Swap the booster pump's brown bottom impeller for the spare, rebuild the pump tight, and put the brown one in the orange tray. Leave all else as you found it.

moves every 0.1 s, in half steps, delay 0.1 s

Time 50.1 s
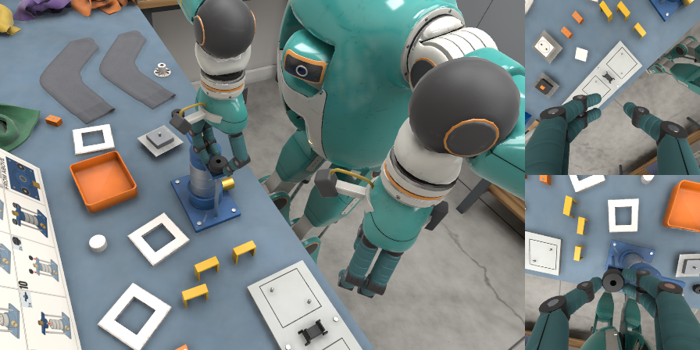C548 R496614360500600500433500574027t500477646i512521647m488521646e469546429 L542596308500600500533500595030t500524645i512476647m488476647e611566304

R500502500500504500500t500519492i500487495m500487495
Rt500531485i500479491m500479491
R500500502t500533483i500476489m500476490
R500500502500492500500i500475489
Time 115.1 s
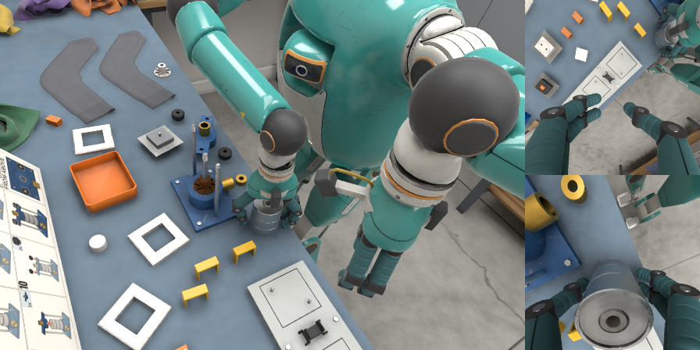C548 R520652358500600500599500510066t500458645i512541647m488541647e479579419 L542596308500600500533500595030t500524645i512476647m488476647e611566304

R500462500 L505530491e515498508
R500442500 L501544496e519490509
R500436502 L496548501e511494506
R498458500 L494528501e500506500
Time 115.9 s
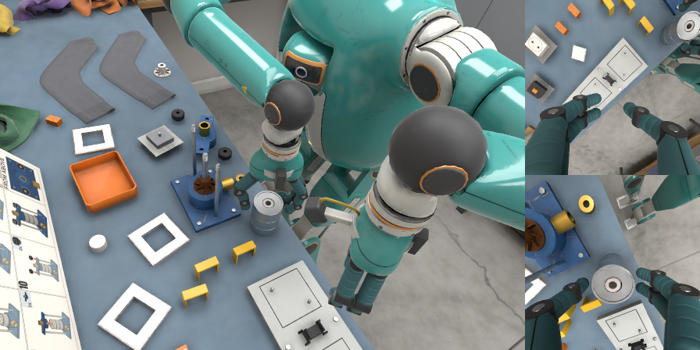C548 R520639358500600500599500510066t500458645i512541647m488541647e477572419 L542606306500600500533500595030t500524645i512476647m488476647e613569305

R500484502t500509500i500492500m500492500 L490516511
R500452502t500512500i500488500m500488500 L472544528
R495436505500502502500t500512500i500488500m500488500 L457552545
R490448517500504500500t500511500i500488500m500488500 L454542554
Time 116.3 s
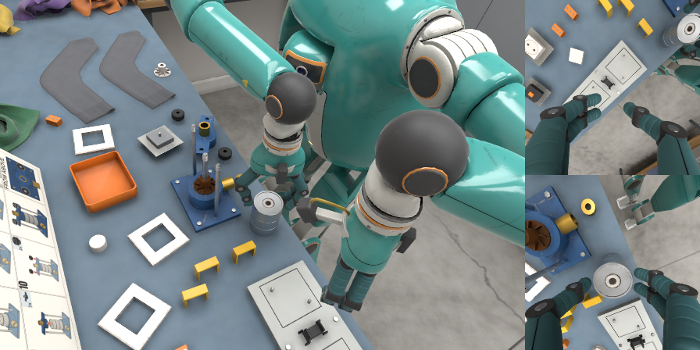C548 R520634358500600500599500510054t500464645i512536647m488536647e477569419 L539610309500600500532500595030t500524645i512476647m488476647e610574304

R484462526t500508499i500494499m500494499 L454528556
R477474537500504500500t500502500i500497500m500497500e468478530 L454514554e446482484
R471482546t500507498i500494499m500494499 L454502552e438516483
R468486552500504500500t500501500i500498500m500498500 L456496552
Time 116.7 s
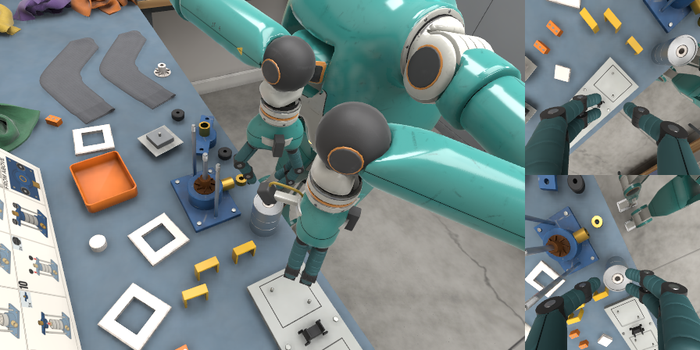C548 R516625364500600500600500508034t500475645i512526646m488526646e471564423 L529617321500600500532500595030t500524645i512476647m488476647e600567301

R460494567502506500500t500508498i500494499m500494499 L451490562e409546487
R450498582502506500500t500498501i500501500m500501500 L442478571500498500500e388536492
R445506589500506498500 L439472578e377528501
R445510591500506500500m500502501 L439468578e382500510
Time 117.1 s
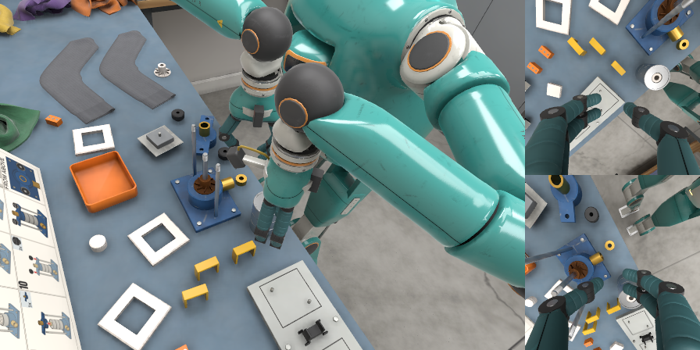C548 R508623378500600500600500504025t500479644i512521646m488522646e460563436 L518615334500600500532500595030t500524645i512476647m488476647e580576298

R447514590502506500500 L439466576e393466513
R447518588502506500500 L441468575e400448520
R447518590502506500500 L441472575e405444527
R447516590502506500500 L439476576e410442534
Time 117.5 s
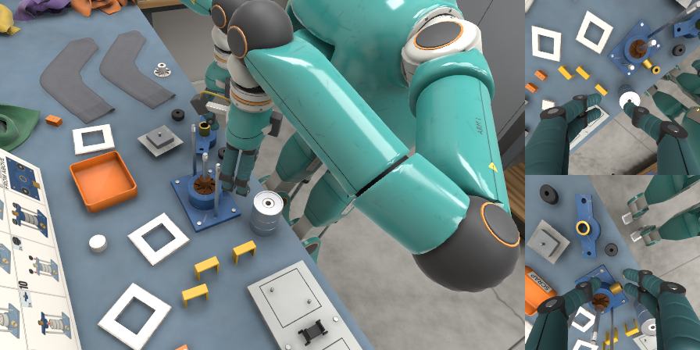C548 R496626398500600500600500499031t500476645i512524646m488524647e449564456 L505608351500600500531500595030t500524645i512476647m488476647e555571301

R447518588500506498500 L444486569e422454538
R447518588500506498500 L451498560e430478537
R447518588502506500500 L461508545
R447518588502506500500 L473512531
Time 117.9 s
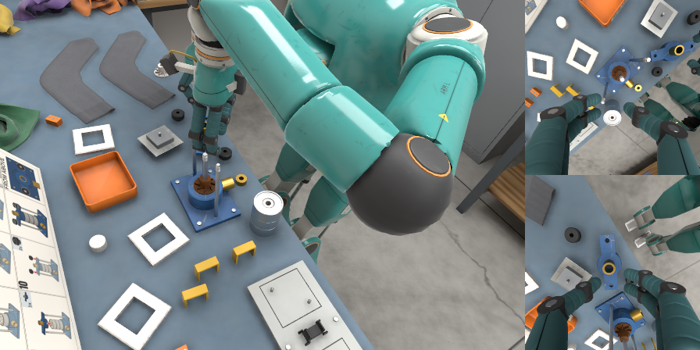C548 R484630418500600500600500495031t500476645i512524646m488524647e444565481 L492605367500600500531500595030t500524645i512476647m488476647e537561309

R447514588500506500500 L486506516500498502500
R447516588500506500500 L495506507
R447516588500506500500e535480612 L500504502
R447518588502506500500
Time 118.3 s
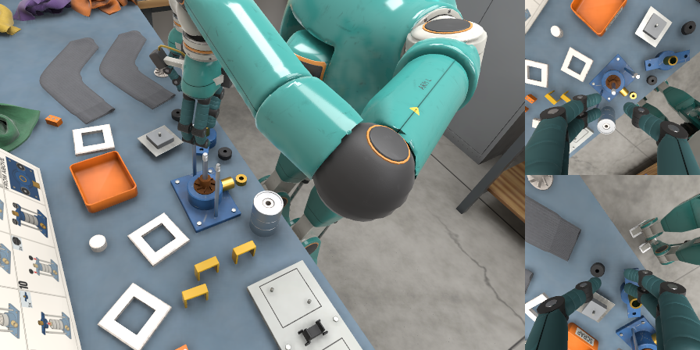C548 R472634437500600500599499490031t500476645i512524646m488524647e447565507 L489607371500600500530500595030t500524645i512476647m488476647e532563312

R448518586502506500500
R445518587500506500500
R445516587500506502500
R448516586500506502500
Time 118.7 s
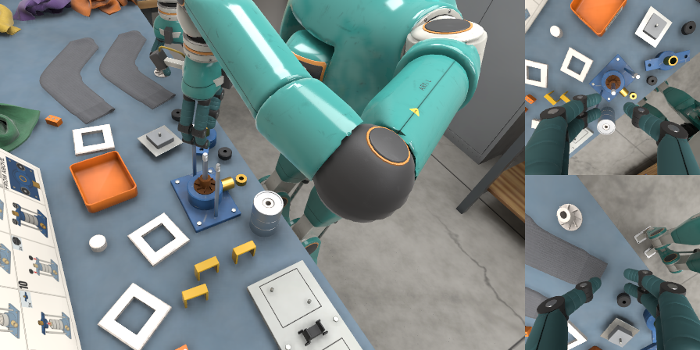C548 R461638457501600500599499486031t500476645i512524646m488524647e458560529 L489607371500600500530500595030t500524645i512476647m488476647e532563312

R452516580500506500500
R458514569500506500500
R466510554500506500500
R476508539500506500500
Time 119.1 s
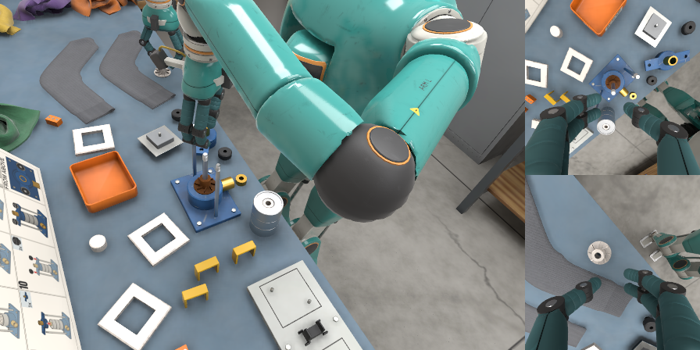C548 R450641475500600500598500481031t500476645i512524646m488524647e469555542 L489607371500600500531500595030t500524645i512476647m488476647e532563312

R487504522
R495502509
R498500502
hold
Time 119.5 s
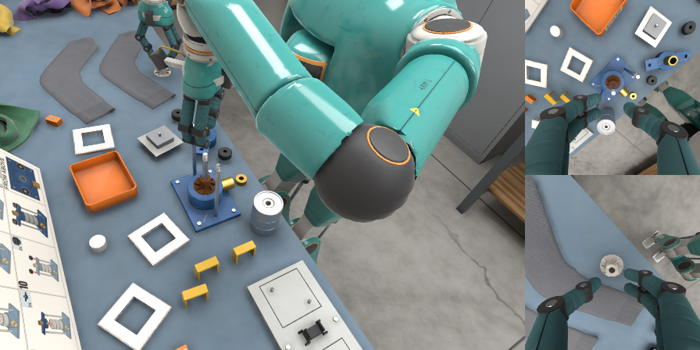C548 R447642481500600500598500479031t500476645i512524646m488524647e472553544 L489607371500600500530500595030t500524645i512476647m488476647e532563312

hold
R497510504 L501514504
R497518508 L501530508
R499524510 L501544506
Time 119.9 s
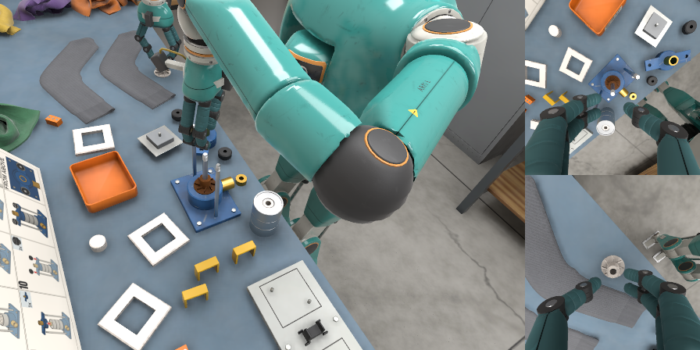C548 R446643481500600500598500479031t500476645i512524646m488524647e472553544 L489609372500600500531500595030t500524645i512476647m488476647e532564312

R499526508 L502554502
R499526504 L502570502
R500524500t500504500i500497500m500495500 L500580502
R500518500i500490500 L500580500
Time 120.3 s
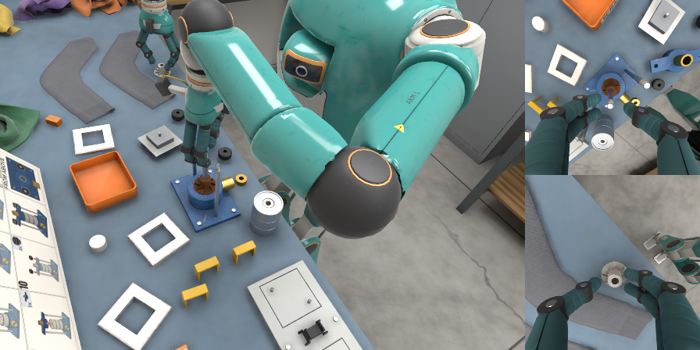C548 R446649483500600500598500479031t500476645i512524646m488524647e471555544 L489622373500600500530500595030t500524645i512476647m488476647e532571312

R500508500t500505500m500495500 L500572498
R500502500t500504500i500496500m500495500 L502556500
Rt500504500i500497500m500495500 L502540502t500497501i500504500m500504500
Rt500504500 L500524500500502500500t500496501i500505500m500505500
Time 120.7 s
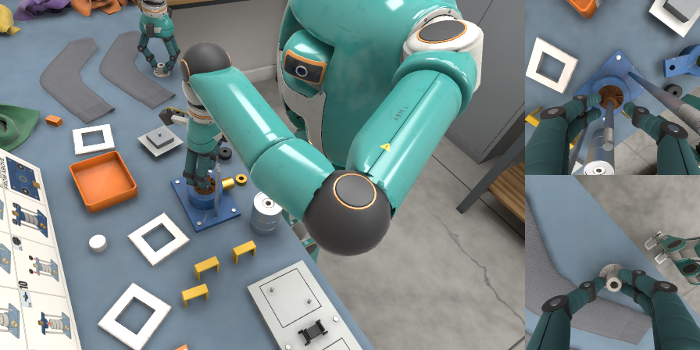C548 R446651483500600500598500479019t500481645i512516646m488518647e470556544 L489637372500600500530500595030t500524645i512476647m488476647e533579312

Rt500507497i500494498m500494497 Lt500496500i500505500m500505500
Rt500518492i500485495m500486494 L500502500t500494500i500505500m500505500
Rt500519491i500484494m500484493 Lt500494500i500505500m500505500
Ri500487495 Lt500496499i500503499m500503499
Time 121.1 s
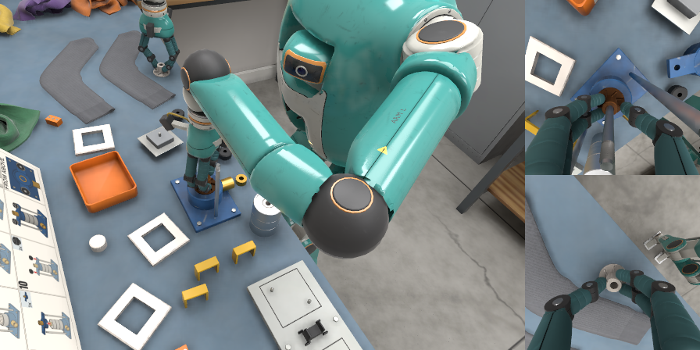C548 R446651483500600500598500479012t500485644i512512645m488515646e471556544 L489639372500600500531500595019t500519646i512482647m488482647e533581313

L500500500t500487494i500511496m500511496
R500498500t500515494i500490496m500486495 L500498500t500485493i500513495m500513495
R501484496 L500484500t500483491i500515494m500514494
R504466488 L500466500t500479489i500518492m500517492
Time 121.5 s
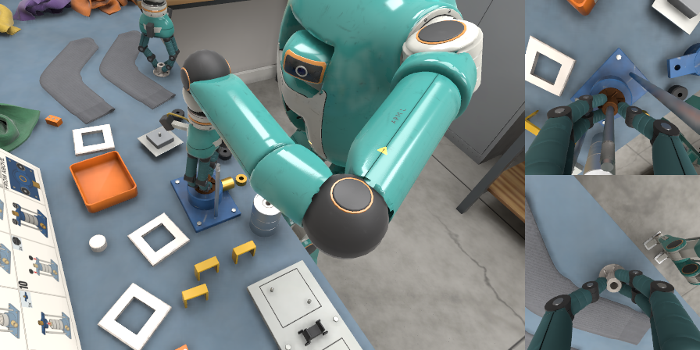C548 R446650482500600500598500479011t500485644i512511645m488515646e471556544 L489639372500600500531500595012t500514644i512485646m488485646e533581313

R512452471t500514494i500491496m500487495 L500444500i500518492
R521446450t500513494 L500428500t500477488i500520491m500519492
R528444431t500513495i500492497m500488496e466498469 L500420500t500476487i500521491m500520491
R531448420t500512495e456502451 L500418500t500475487i500522491m500521491
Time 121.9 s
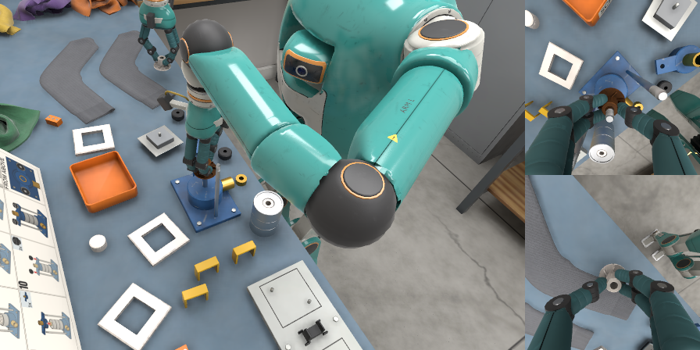C548 R449639474500600500598500479012t500485644i512511645m488515646e470555542 L489625372500600500531500595011t500513644i512485646m488486645e532575312

R535450412 L498416500
R537454408i500493497m500489496 L498422498t500476487
R535458408502500500500t500511496 L503438492
R535460408 L510454483t500478489i500520491m500519492
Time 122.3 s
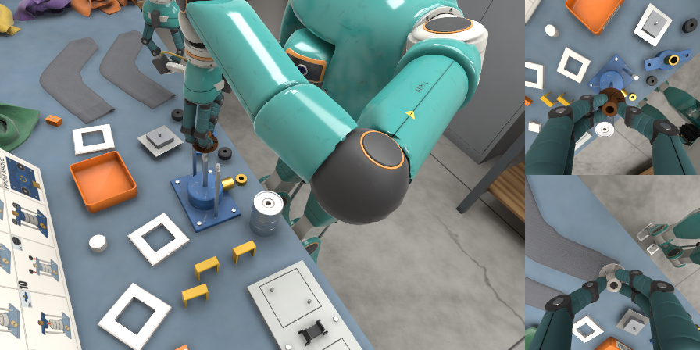C548 R457629455500600500598500479012t500485644i512511646m488515646e459556530 L489608372500600500531500595010t500513644i512485646m488486646e532565313

R535462406m500490496e453500405 L525472467500498500500
R537462406t500511496i500494498e460496399 L537486451t500480490i500518492m500517493
R537462406t500510496e468492395 L550504434e581494459
R535464406e479490392 L557514423t500481491e601494458
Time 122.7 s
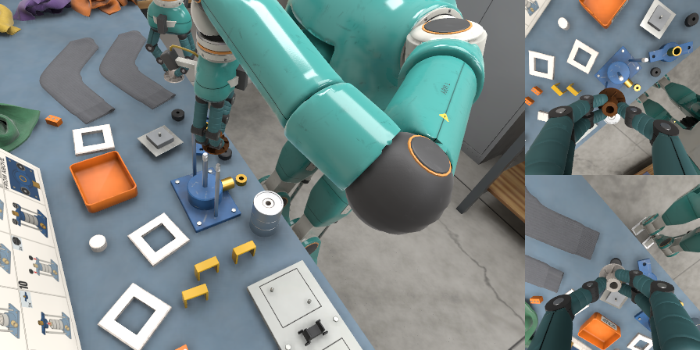C548 R465620434500600501598500479012t500484645i512512646m488515646e448557509 L495603364500600500531500595011t500513644i512485646m488486646e539561308

R538466404m500491497e487488391 L560524420i500517492m500516493e610498461
R538468404t500509496e495488390 L559532422e611498469
R537468406e503486393 L558534421
R536468404e510484396 L558534421t500481491i500516493
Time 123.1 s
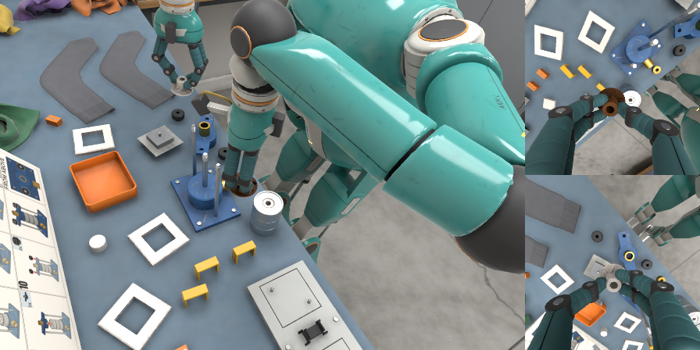C548 R473613413500600501598500478012t500484645i512512646m488515647e445554485 L508609346500600500531500595011t500514644i512486646m488486646e562560300

R538468404i500494498e518486398 L558536421
R538472404t500510496e526486401 L557540423
R538474402m500490496e534484404 L557540425
R538482404e539488407 L557540425
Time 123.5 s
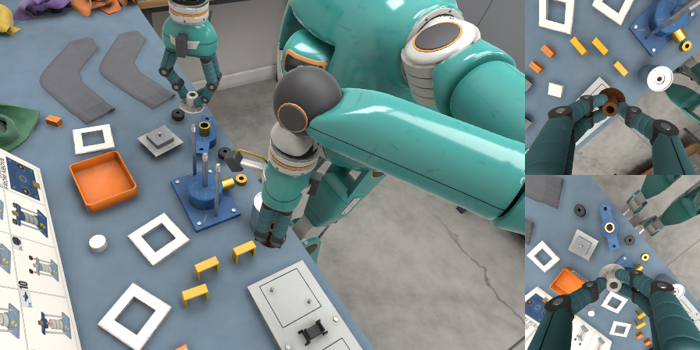C548 R481606391500600501598500479012t500484645i512512646m488515647e449551462 L521617329500600500531500595011t500514644i512486646m488486646e587556300

R532492416 L552536431500500500500
R526504431t500512495i500492497m500489496 L545530440
R516520456t500510496i500493497m500490496 L533522454
R509532477 L523516469
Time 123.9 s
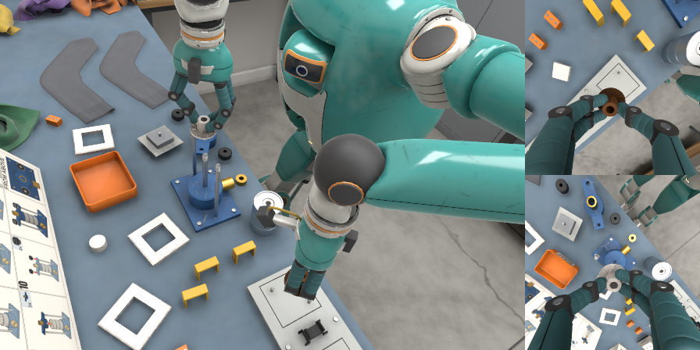C548 R488605374500600501598500479012t500484645i512512646m488515646e457550443 L531624314500600500531500595011t500514644i512486646m488486646e602548305

R503540490 L512510484
R500538498 L507504493
R500526500
R500510500 L500500500
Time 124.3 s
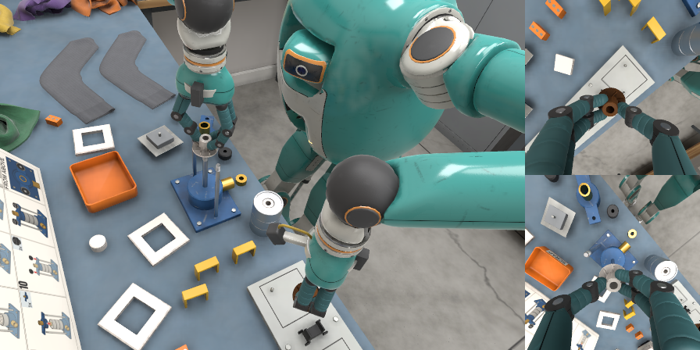C548 R488613372500600501598500478012t500484645i512511646m488515646e458554440 L534626311500600500531500595011t500514644i512486646m488486646e605545306

R500502502
R500502502
hold
hold
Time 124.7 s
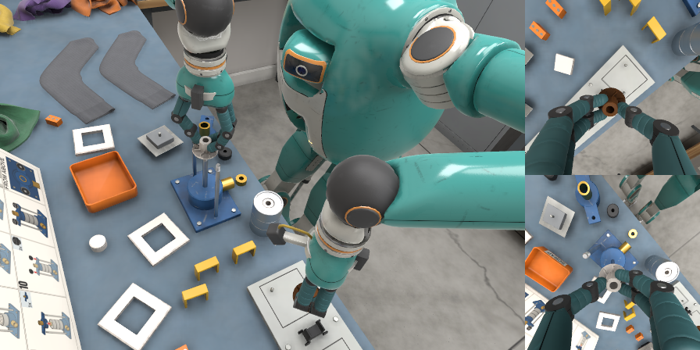C548 R488614372500600500598500479012t500484645i512511646m488515646e458555440 L534626311500600500531500595011t500514644i512486646m488486646e605545306

R500508498
R500518498
R500524498
R500522500
R500516500
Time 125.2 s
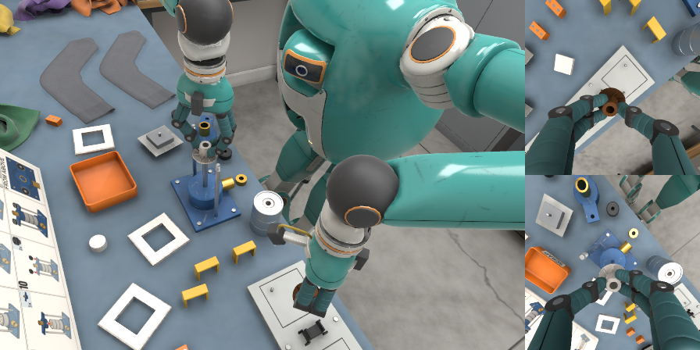C548 R488617372500600500598500479012t500484645i512511646m488515646e458557440 L534626311500600500531500595011t500514644i512486646m488486646e605546306

R500510500
hold
hold
hold
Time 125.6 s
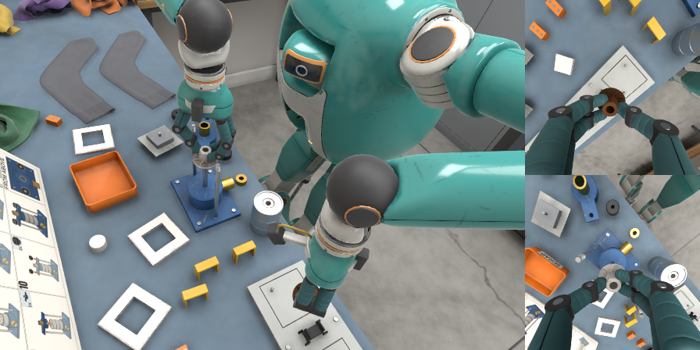C548 R488620372500600500598500479012t500484645i512511646m488515646e457559440 L534626311500600500531500595011t500514644i512486646m488486646e605545306

R500512500e500498500 Lt500482492i500517493
R500526500
R500540500
R500550500
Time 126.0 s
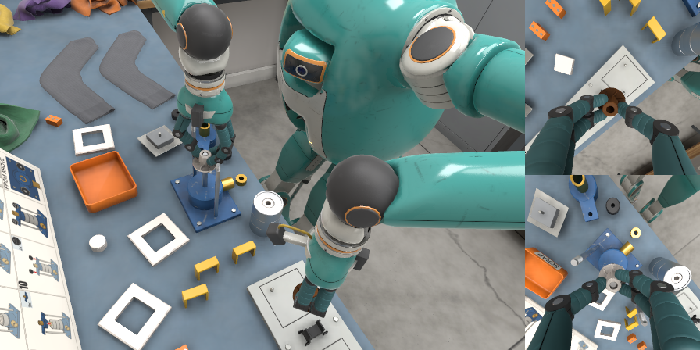C548 R488624372500600500598500479012t500484645i512511646m488515646e457559440 L534626311500600500531500595011t500514644i512486646m488486646e605546306

R500554498
R500554498t500511495m500490496
R502544500 Lt500482492i500516493m500515494
R502532500t500509497i500495498m500492497
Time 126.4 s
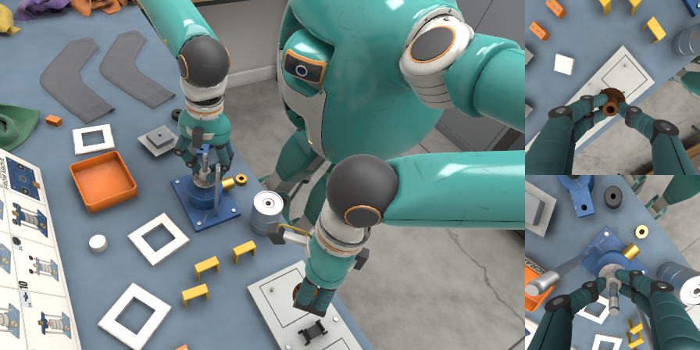C548 R488635372500600501598500479012t500484645i512511646m488515646e457566439 L534626311500600500531500595011t500514644i512486646m488486646e605545306

R500518498t500503499i500498499m500497499
R500510498t500499500i500501500m500501500
Rt500498500i500502500m500502500
Rt500497500i500504500m500504500
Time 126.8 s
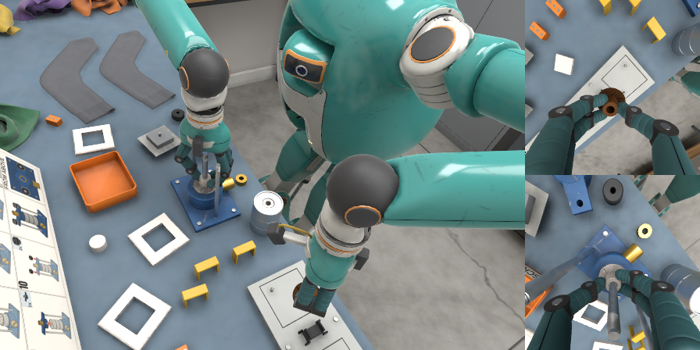C548 R488639372500600500598500479015t500482645i512512646m488516646e457569439 L534626311500600500531500595011t500514644i512486646m488486646e605545306

Rt500496500i500505500m500505500
Rt500495500i500509500m500505500
Rt500497500i500507501
hold
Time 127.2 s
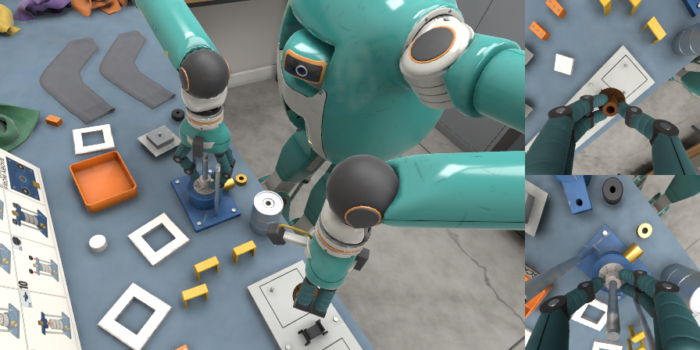C548 R488639372500600500598500479025t500478645i512518646m488520646e457569439 L534626311500600500531500595011t500514644i512486646m488486646e605545306

R500504502 Lt500483492i500515493m500514494
R500506500
hold
R500502500
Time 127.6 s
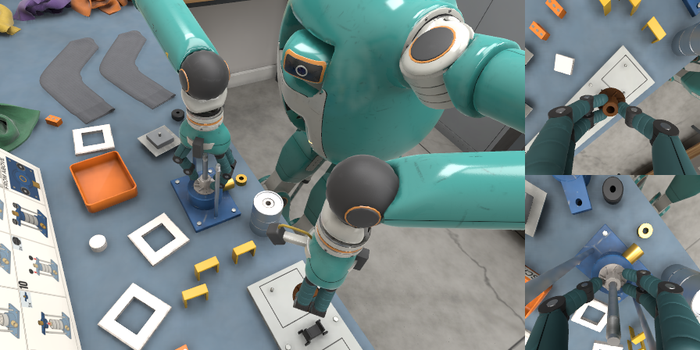C548 R488640372500600500598500479027t500477645i512521647m488521646e457569439 L534626311500600500531500595011t500514644i512486646m488486646e605545306

hold
hold
R500484500 Lt500482491i500516493m500515494
R500464500
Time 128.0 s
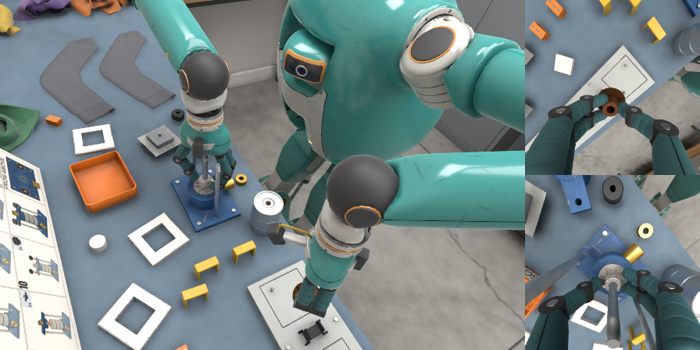C548 R489640372500600500598500479028t500477645i512521647m488521646e458570439 L534626311500600500531500595011t500514644i512486646m488486646e605545306

R500444500
R500432502e499456504
R500422500e502448502
R500418500t500495500i500505500m500505500
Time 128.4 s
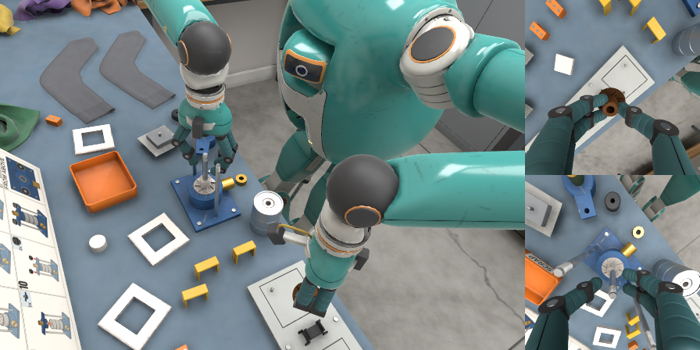C548 R488626372500600500598500479028t500477645i512521647m488521646e457563440 L534626311500600500531500595011t500514644i512486646m488486646e605545306

R500420500t500487500i500513500m500513500
R500426498500498500500t500480500i500520500m500520500
R509444495500494500500
R521460491500490500500
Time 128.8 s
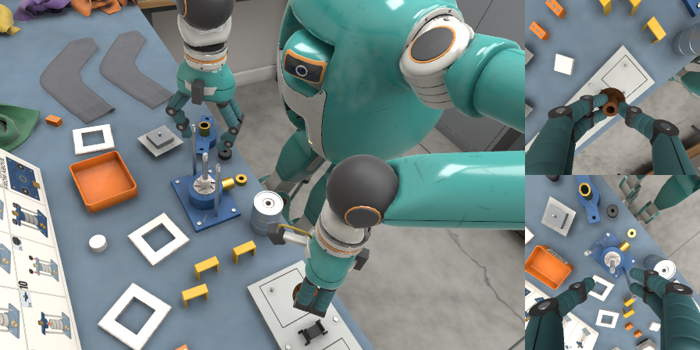C548 R489610372500600500598500480055t500463645i512535647m488535647e458554440 L534626311500600500531500595011t500514644i512486646m488486646e605545306

R541482482500488500500
R558500474500486500500
R573518468502484500500e541502449
R582530465500484500500e548508444
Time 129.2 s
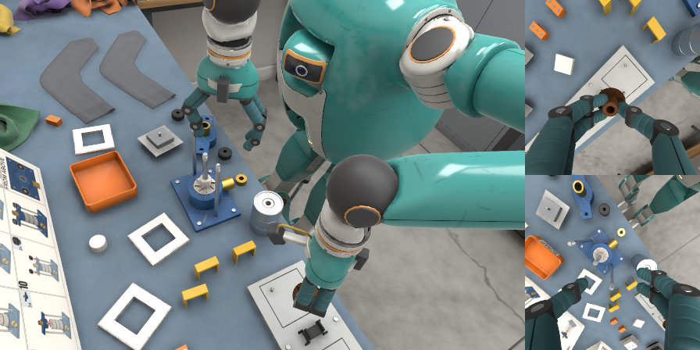C548 R499607367500600500599500489068t500457645i512542647m488542646e463551435 L534626311500600500531500595011t500514644i512486646m488486646e605546306

R582546465500484500500e550520446
R573558468500486500500
R556564476498486500500
R539564483498486500500
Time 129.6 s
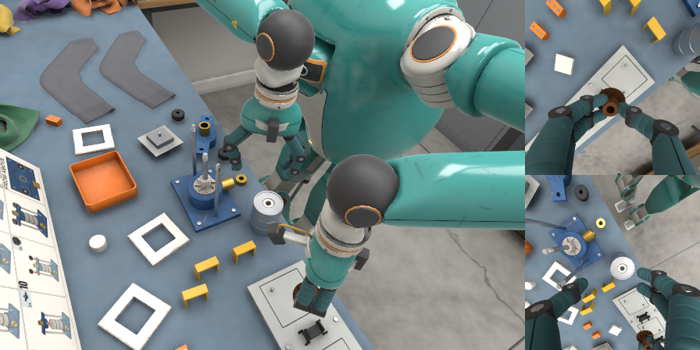C548 R516618360500600501600500501068t500457645i512542647m488542646e473555423 L534626311500600500531500595011t500514644i512486646m488486646e605545306

R519554491498486500500
R506540497500490500500
R502524498500494500500
R500510498
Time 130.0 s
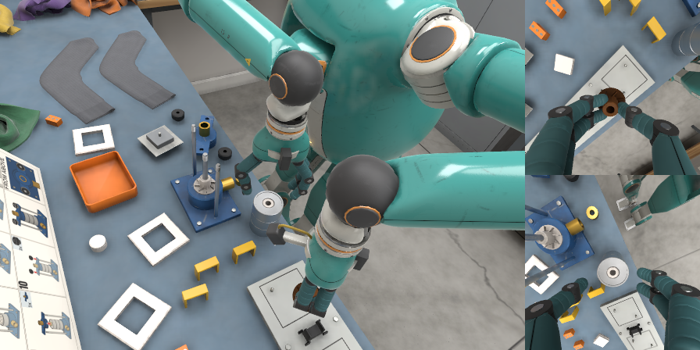C548 R520628358500600501600500510068t500457645i512542647m488542646e477562419 L534626311500600500531500595011t500514644i512486646m488486646e605545306

R500502500
hold
hold
R500514500
R498530500
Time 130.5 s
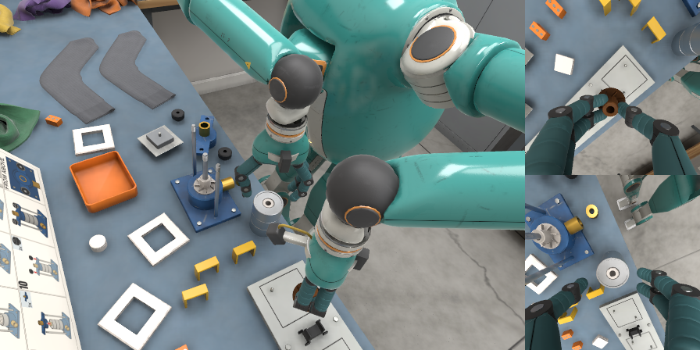C548 R520629358500600500599500510068t500457645i512542647m488542646e477563419 L534626311500600500531500595011t500514644i512486646m488486646e605545306

R500548500
R500560500e502528498
R500566500e505530497
R500564500
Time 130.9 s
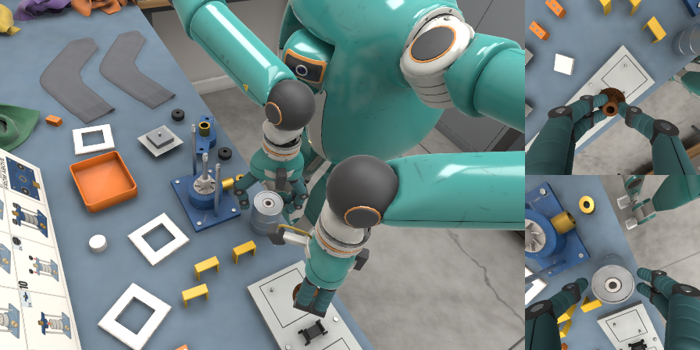C548 R520641358500600500599500510068t500457645i512542647m488542646e478568418 L534626311500600500531500595011t500514644i512486646m488486646e605546306

R500552500
R500538500t500505500i500496500m500496500
R500522500t500507500i500494500m500494500
R500510502t500510500i500493500m500493500
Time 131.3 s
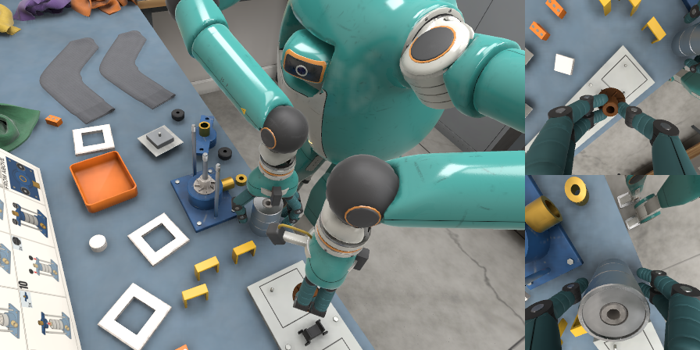C548 R520651358500600500599500510065t500459645i512541647m488540646e479575418 L534626311500600500531500595011t500514644i512486646m488486646e605545306

Rt500502500i500497500m500497500
R500500500t500505500i500495500m500495500
Rt500505500
Rt500520496i500485498m500485498
R500498500t500532489i500476494m500476494
R500488500t500535486i500474492m500473492
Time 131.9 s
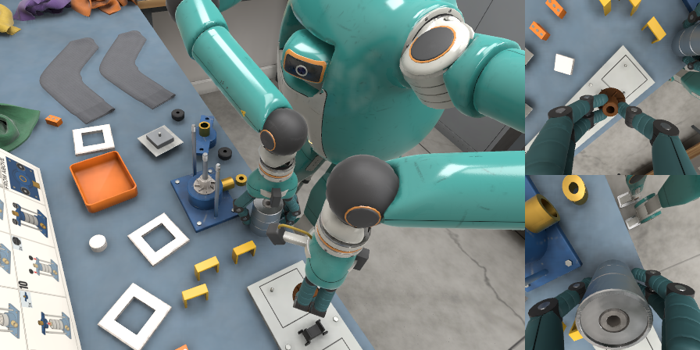C548 R519652358500600500599500510051t500466645i512534647m488534646e479575418 L534626311500600500531500595011t500514644i512486646m488486646e605545306

R500474500500502500500t500533488i500475493m500474493
R500458500500506500500t500528491i500477494m500477494
R498442500500510500500t500525493i500479495m500479495
R494426501500512500500t500523494i500481496m500480496
